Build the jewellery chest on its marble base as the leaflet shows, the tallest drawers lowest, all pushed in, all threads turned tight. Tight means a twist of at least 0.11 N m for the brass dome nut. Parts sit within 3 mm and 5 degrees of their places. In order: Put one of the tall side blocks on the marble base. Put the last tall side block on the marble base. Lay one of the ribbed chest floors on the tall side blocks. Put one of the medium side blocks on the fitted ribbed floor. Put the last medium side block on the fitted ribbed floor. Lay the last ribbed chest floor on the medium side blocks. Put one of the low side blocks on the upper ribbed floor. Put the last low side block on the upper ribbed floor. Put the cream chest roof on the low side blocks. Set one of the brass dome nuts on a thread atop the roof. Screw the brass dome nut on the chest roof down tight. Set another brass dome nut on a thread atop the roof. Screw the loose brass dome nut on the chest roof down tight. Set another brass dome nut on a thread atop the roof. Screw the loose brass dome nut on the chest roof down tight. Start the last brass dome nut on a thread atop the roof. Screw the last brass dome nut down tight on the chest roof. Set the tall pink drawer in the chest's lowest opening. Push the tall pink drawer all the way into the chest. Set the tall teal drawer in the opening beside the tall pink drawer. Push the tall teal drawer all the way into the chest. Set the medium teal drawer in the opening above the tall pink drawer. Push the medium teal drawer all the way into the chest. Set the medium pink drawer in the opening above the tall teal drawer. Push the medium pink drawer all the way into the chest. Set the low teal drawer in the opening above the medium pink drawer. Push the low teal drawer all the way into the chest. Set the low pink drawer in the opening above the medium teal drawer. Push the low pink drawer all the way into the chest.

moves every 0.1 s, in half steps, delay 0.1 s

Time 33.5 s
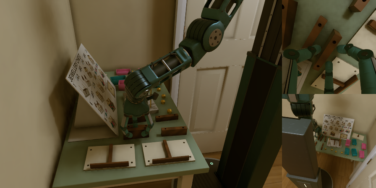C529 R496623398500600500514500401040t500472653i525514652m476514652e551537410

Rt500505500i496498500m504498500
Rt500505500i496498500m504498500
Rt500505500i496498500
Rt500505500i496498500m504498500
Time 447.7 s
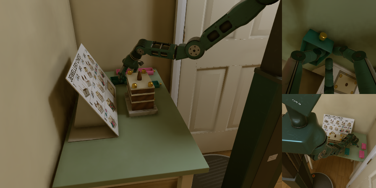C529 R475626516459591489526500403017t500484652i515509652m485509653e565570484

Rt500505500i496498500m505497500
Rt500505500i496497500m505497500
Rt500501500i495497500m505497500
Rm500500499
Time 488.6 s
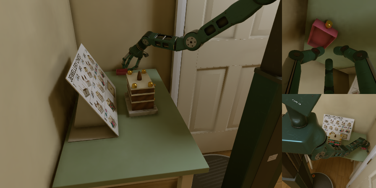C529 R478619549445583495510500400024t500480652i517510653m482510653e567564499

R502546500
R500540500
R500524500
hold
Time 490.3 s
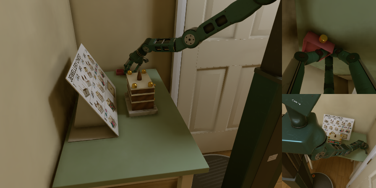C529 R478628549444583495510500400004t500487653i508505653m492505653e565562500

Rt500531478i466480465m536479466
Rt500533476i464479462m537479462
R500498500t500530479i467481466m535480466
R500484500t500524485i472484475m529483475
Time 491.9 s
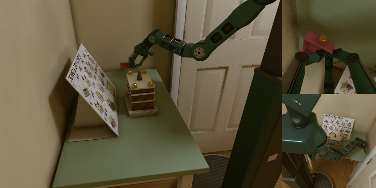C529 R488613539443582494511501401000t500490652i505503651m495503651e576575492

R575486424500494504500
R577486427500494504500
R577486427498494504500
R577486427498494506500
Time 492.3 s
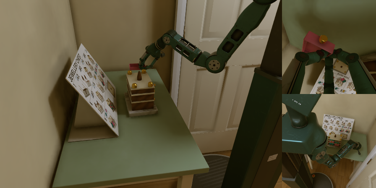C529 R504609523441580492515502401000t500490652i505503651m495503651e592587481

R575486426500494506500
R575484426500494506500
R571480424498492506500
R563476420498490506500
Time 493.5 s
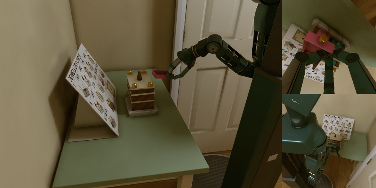C529 R535601471431570482529504405000t500490652i505503651m495503651e638592463

R486518492t500523486i474485477m528484477
hold
hold
hold
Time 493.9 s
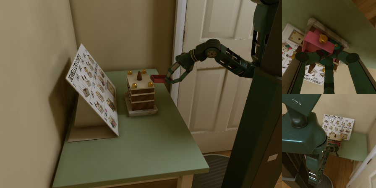C529 R533604469432570481530504405000t500490652i505503651m495503651e638592464

R498498500
R492500500
R488500498
R488500498
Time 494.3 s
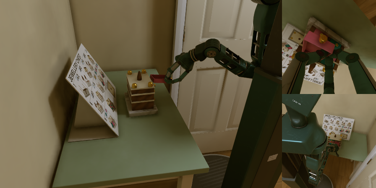C529 R532604469432570481530503405000t500490652i505503651m495503651e637592464

R490500500
R490500500
R490500500
R494500500502498496500
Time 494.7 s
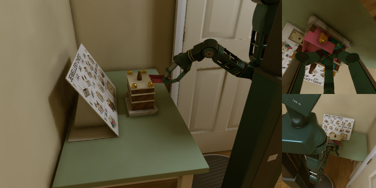C529 R530604469432570481530503405000t500490652i505503651m495503651e635592464

R496498502502500492500
R494492502502500488500
R492488500502500486500
R492488500503500484500
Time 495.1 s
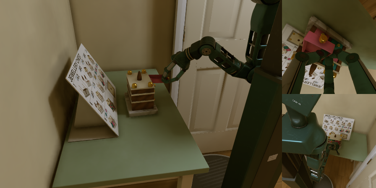C529 R529603469436575482530503405000t500490652i505503651m495503651e630593464

R492490502502500486500
R492492502502500488500
R492494498502502492500
R490496496502504496500
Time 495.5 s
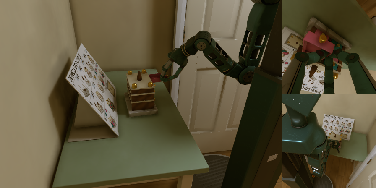C529 R527602469444581484530502405000t500490652i505503651m495503651e620593464

R488498494500506500500
R490500494500506500500
R490500494500508500500
R490500494500506500500
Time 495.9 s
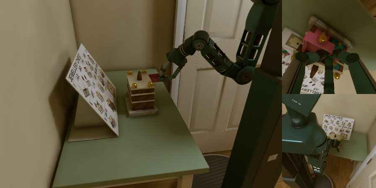C529 R525601468444582486526502404000t500490652i505503651m495503651e616593464

R490498496500506500500
R490498496500504500500
R488500496500504500500
R488500496500506500500
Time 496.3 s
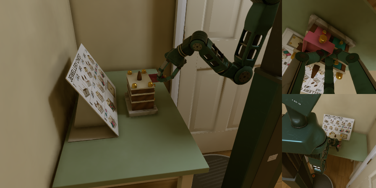C529 R523601467443582488523502403000t500490652i505503651m495503651e613593463

R490500494500506500500
R490500494500504500500
hold
R498498498500502500500
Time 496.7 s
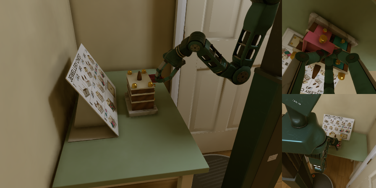C529 R521601466443582490519502402000t500490652i505503651m495503651e611593462

hold
R500500500
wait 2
Rt500520488i477487481m524486481
Rt500509495i490494493m511494493
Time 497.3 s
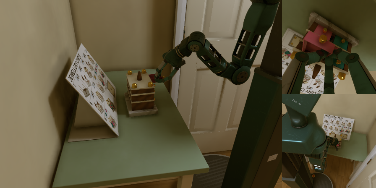C529 R521601466443582491518502402000t500490652i505503651m495503651e610593462

Rt500499500i501500500m500500501
Rt500499500m499500500
Rt500499500i501501500m499501500
Rt500499499i501501499m498501499
Rt500497499i503502499m496502499
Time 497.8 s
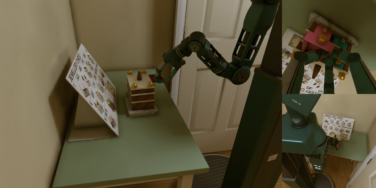C529 R521601466443582491518502402004t500487653i508504652m493504652e610593462

Rt500494500i506504500m492505500
Ri506504501
Rt500498500
R502498500t500502500i500500501m500500501
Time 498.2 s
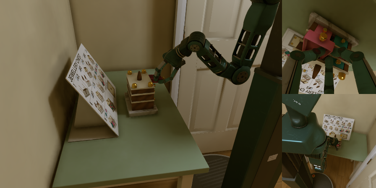C529 R521601466443582491518502402016t500481652i513507652m487508652e610593462

R512484504t500505500i496498500m503498500
R528468509m504498500
R547472528t500505500i495497500m504497500
R560488548t500505500i496498500m504498500
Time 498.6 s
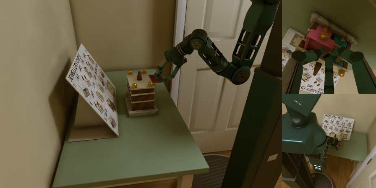C529 R524598466443582491518502402012t500485652i511507652m487507652e610593462

R558514552t500505500i496498500m504498500
R545536544t500505500i495497500m504497500
R515540523t500505500m504497500
R484528503t500505500m505497500
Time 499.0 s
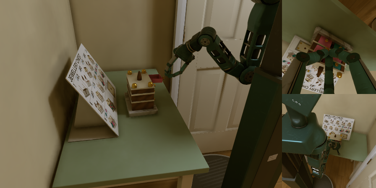C529 R535600476443582491519502402002t500491653i507504653m492505653e623593464

R464514495t500505498i494496496m506497497
R458504493500500500500t500505497i492496496m507496496
R458500493t500506497
R460498493
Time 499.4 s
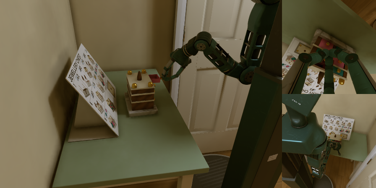C529 R530604476443582491519502402000t500492653i506504653m493504653e621593464

R460498493
R462500493
R472500493
R482498495
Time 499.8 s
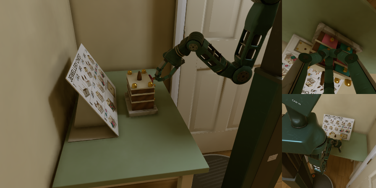C529 R521604475443582491519502402000t500492653i506504654m493504653e612593464

R488498498t500505497i493496496
R488500500
R492500500
Ri494496496
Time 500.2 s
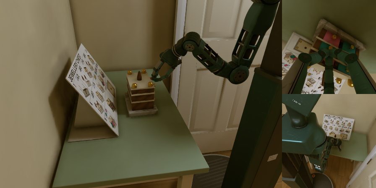C529 R518603474443582491519502402000t500492653i506504654m493504653e609593464

Rt500505498m505497497
hold
R500500500
R514494502t500501498i498499497m501499498
R534486507t500492499i506504499m493504499
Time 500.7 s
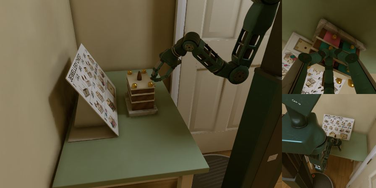C529 R518603474443582490519502402000t500492653i507504653m493504653e609593464

R532464507t500485500i513508500m487507500
R516440503t500485500i514508500m487508500
R502438500t500491500
R498454500i504502500
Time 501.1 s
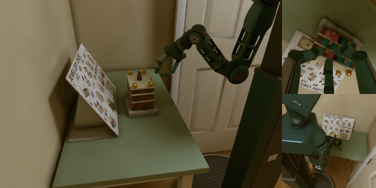C529 R523594475443581491519502402026t500478652i518511652m482511652e609592464

R498474500m499501500
Rt500501500
hold
hold
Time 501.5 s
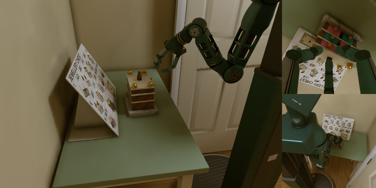C529 R523589475443582491519502402031t500477652i521512652m479512652e603591464

hold
hold
hold
hold
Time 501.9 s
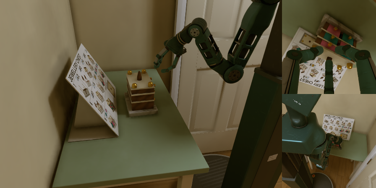C529 R523589475443582491519502402030t500477652i521512652m479512652e603591464

hold
hold
hold
hold
hold
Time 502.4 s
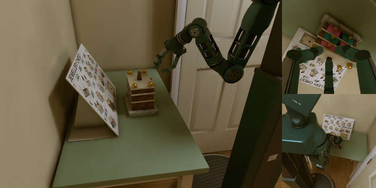C529 R523589475443582491519502402030t500477652i521512652m479512652e603591464

hold
hold
hold
hold
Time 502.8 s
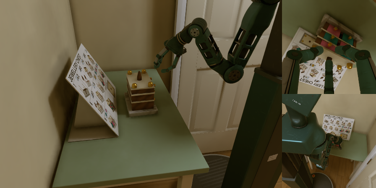C529 R523589475443582491519502402030t500477652i521512652m479512652e603591464

done
